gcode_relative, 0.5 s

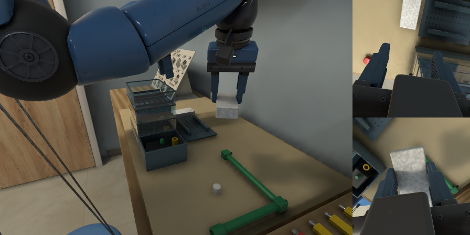R 551 -72 208, 15 20 -97, 83 -56 1, 47. L 497 232 217, 18 1 -98, 1 -100 -1, 64. Base. Camera 288 -417 347, 32 85 -42, 93 -36 -2

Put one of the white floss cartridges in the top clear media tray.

T1 G91 G1 X-65.5 Y75.9 Z42.1 A0.0 B-0.1 C-27.6 S37.4
T2 G91 G1 X18.6 Y7.6 Z-77.9 A-0.7 B22.8 C-0.2 S64.3
